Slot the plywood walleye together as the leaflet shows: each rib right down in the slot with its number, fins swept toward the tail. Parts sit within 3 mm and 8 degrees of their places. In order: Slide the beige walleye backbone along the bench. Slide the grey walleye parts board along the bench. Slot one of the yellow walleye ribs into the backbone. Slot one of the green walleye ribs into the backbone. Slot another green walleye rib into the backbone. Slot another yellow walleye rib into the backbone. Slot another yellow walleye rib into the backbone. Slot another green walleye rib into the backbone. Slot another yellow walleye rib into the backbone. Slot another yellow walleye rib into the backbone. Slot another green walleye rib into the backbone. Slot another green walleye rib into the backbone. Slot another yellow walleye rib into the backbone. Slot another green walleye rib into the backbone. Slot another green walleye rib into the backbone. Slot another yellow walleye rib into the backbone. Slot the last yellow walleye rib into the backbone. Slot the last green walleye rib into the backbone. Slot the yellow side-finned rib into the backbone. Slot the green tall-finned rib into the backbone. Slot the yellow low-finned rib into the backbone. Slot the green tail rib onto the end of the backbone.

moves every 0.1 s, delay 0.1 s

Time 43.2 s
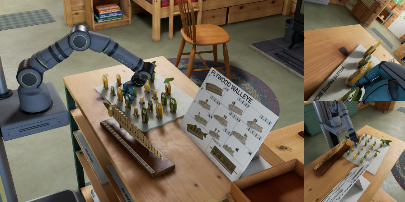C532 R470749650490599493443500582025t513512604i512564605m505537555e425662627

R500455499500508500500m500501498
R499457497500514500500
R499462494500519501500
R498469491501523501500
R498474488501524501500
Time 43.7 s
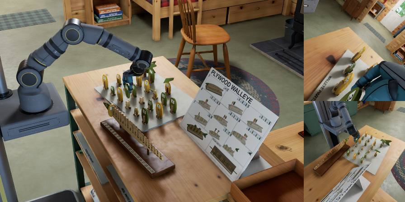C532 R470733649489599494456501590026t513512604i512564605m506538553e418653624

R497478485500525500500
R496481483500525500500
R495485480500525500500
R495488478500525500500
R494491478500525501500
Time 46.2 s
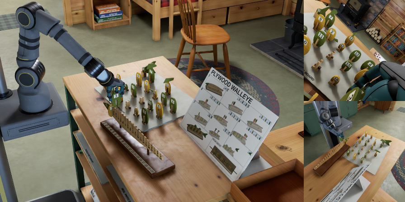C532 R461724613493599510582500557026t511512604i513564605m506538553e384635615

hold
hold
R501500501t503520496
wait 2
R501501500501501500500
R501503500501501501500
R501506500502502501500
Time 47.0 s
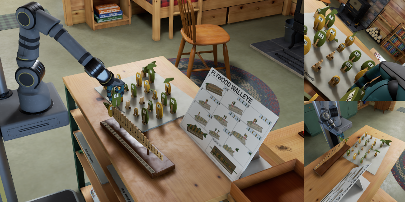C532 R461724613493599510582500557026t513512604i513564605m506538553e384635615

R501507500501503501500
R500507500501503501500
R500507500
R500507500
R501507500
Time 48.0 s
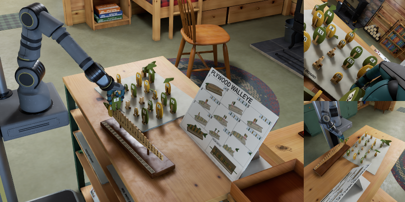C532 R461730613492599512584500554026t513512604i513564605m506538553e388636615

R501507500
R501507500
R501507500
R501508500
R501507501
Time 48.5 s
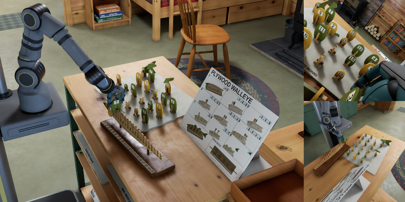C532 R461733613492599512584500554026t513512604i513564605m506538553e390636615

R501507501
R501507501
R501507500
R501507500
R501506500
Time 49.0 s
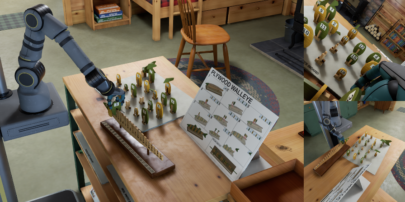C532 R461736613492599512584500554026t513511604i513563605m506538553e392637615

R501505500
R501505500
R501506501
R500507501
R500508501
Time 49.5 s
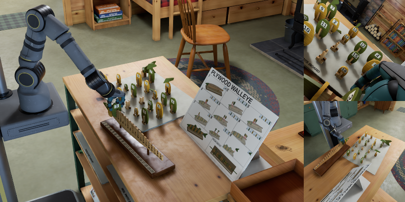C532 R461738613492599512584500554026t513511604i513563605m506538553e393638614

R501508500
R501508500
R501507500
R501507500
R500507500
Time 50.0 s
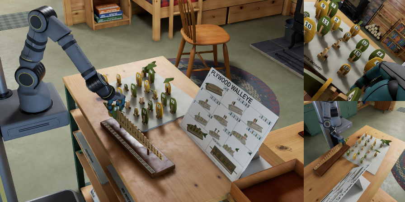C532 R461741613492599512584500554026t513511604i513563605m506538553e396638614

R500508501
R500508501
R501508500
R501506500
R501504500
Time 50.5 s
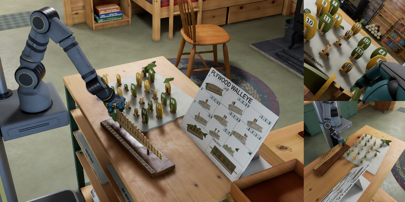C532 R461744613492599512584500554026t512511604i513563605m506538553e398639614

hold
R501500500
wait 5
Rt500511499i501490499
Rt499500500i500499500
Rt500499500i500501500
Rt500498500i500501500
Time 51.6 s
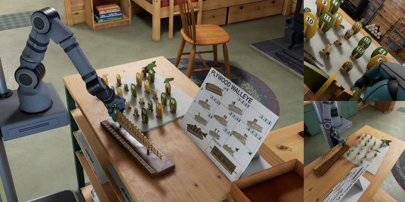C532 R461744613492599512584500554028t512510604i512564606m506538553e398639614

Rt500499500i500502500
Rt500498500i500503500
Rt500493500i500509500m500499503
Rt500494500i500507500m500499506
Rt500498500m500498506
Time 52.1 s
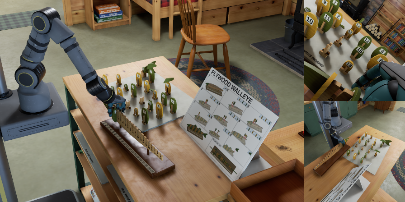C532 R461744613492599512584500554037t512504604i512572606m506537555e398639614

Rm500500505
hold
Rm500500503
Rm499501504
hold
Rm499501505
Rm500501505
R501499500m500501506
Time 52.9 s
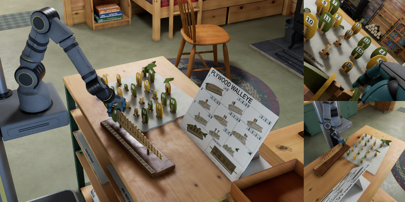C532 R461743613493599512584500554037t512505604i512573606m505536560e398639614

R501489500m500502506
R502476501501501501500t500499500i500502500
R509466504501506500500
R517462508500512500500m500499498
R527471512500519500500m500499497
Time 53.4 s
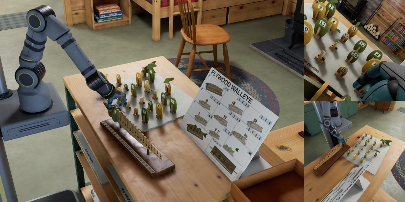C532 R463735614493599513587500550039t512504604i512575606m505538566e392637615

R535481516500523500500m500499497
R539492517500525500500
R540497518500526500500m500500499
R539500518500526500500
R538501517499527500500
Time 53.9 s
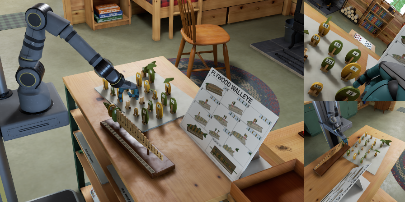C532 R479730621497599514599501516039t512504604i512575606m505537563e393637618

R537502517499527500500
R537502516499527500500
R537502516500526499500
R537501516500526499500
R536501516499526499500
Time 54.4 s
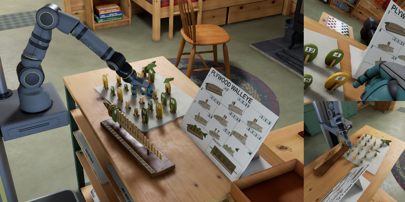C532 R493731627501599514598502480039t512504604i512575606m505537563e401641629

R536501516499527499500
R536500517499527499500
R537500517499527499500
R537500517499527499500
R538501518499526499500
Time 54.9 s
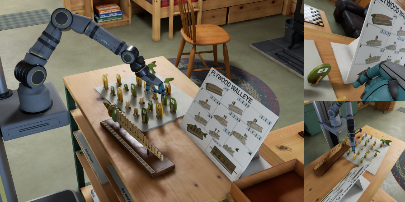C532 R507732633506599512585501447039t512504604i512575606m505537563e408655651

R538504518499526499500
R538507518499525500500
R534511516500523500500
R529515513500520500500
R521518509500516499500
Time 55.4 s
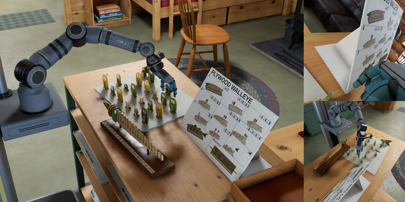C532 R521735640509599509564501423039t512504604i512575606m505537563e419677658

R513518505500512499500
R506513503500508499500
R503507501
hold
R500500500500500500500
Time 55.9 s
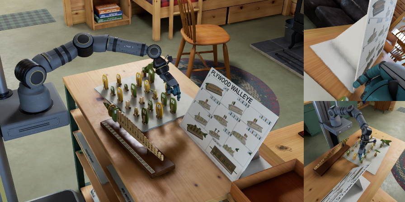C532 R524739641510599507556500417039t512504604i512575606m505537563e424684657

R500500499
hold
R500504499
R500511499
R499519498
R499523498
R499522499
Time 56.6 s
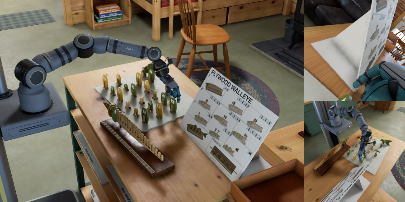C532 R523744640510599507556500417039t512504604i512575606m505537563e424686657

R500519500499500500500
R500513500
hold
R500503499
hold
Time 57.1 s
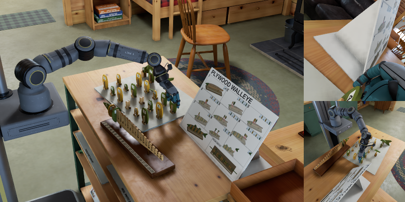C532 R523749640510599506556500417039t512504604i512575606m505537563e424689657

Rt500505500i500496500
Rt500511500i500491500
Ri500490500
Rt500502500i500499500
Rt501506500i501496500m500500498
Rt501514498i501488498m500500497
Rt502518497i502484497
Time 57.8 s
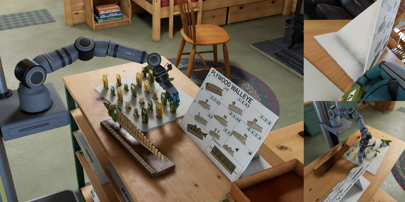C532 R523749640510599506556500417029t513510605i513567606m505537561e424689657

Rt501517497m500500497
Rt501522496i502481496m500500497
hold
Rm500500497
hold
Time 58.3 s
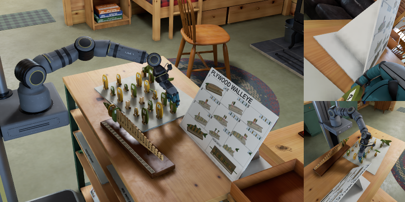C532 R523749640510599506556500417028t512511604i513566605m505537556e424689657

hold
Rt502522496m500500498
hold
R500499498
Rm500501498
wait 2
R500487499
R500473499
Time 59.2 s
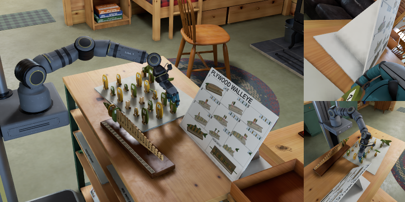C532 R523749640510599507556500417028t513511605i513566605m505538553e424688657

R500457499500497500500e495480500
R498447498500493500500e492472500
R494446495500487500500e486464501
R489449492500481500500e480456500
R481459488500477500500
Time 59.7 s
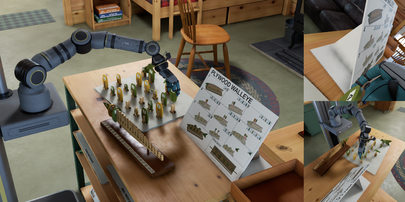C532 R521728639509599508568500426028t513511605i513566605m505538553e420677657

R474468485500475500500
R468479483500475501500
R465487481500475501500
R465493481500475501500
R465497481500475500500
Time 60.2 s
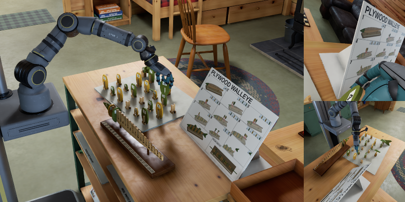C532 R509721632506599511588500453028t513511605i513566605m505538553e408656652

R465499481500475500500
R466500481500475500500
R466500481500475500500
R467500481500474500500
R466499482500474500500
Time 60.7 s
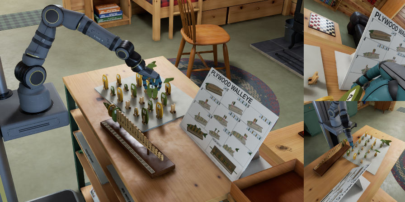C532 R497721626503599512598499482028t513511605i513566605m505538553e399642633

R467498481500474500500
R466498482500474500500
R466499481500474500500
R465499481500474500500
R465500480500475500500
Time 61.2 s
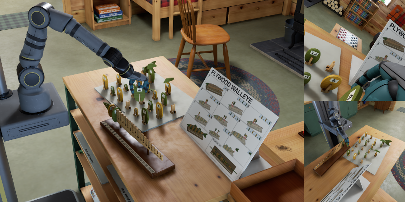C532 R481721618499599512598499521028t513511605i513566605m505538553e392637621

R464500480500475500500
R464501480500476500500
R466501481500478500500
R469502483500481500500
R475503486500484501500
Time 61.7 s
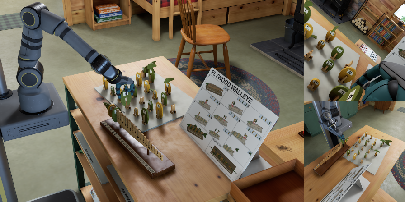C532 R469721611496599511588498547028t513511605i513566605m505538553e387636617

R480504490500488501500
R488504493
hold
hold
hold
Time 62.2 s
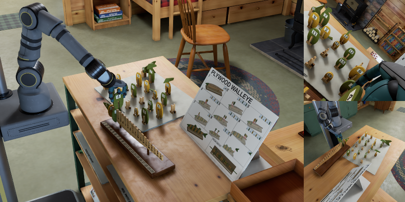C532 R463722608494599511583499556028t513511605i513566605m505538553e387636616

hold
hold
hold
hold
R501500501
hold
R501500501500499500500
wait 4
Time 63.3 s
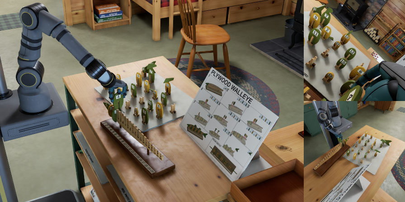C532 R464723608494599511582499557028t513511605i513566605m505538553e387636616

R500502500
R500505500499501500500
R500507500
R500508500
R501507500
R501507500
